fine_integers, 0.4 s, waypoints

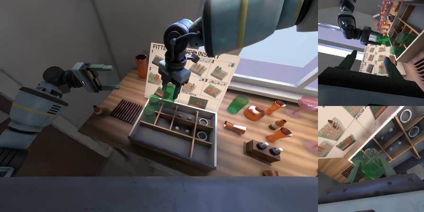R 519 -47 173, 0 5 -100, -76 -65 -3, 55. L 537 180 230, 0 -100 0, 0 0 -100, 79. Base. Head 0 52. Camera 194 0 493, 62 0 -79, 0 -100 0
51856,-4650,17324,-28144,12913,394,5454,53652,18040,23040,84,-22205,22218,7895,0,0,0,-14,9064

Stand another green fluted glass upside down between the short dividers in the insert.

51910,-4698,15130,-28501,13007,18,4457,53623,18013,23008,69,-22204,22206,7895,-3,-1,-1,-19,9057
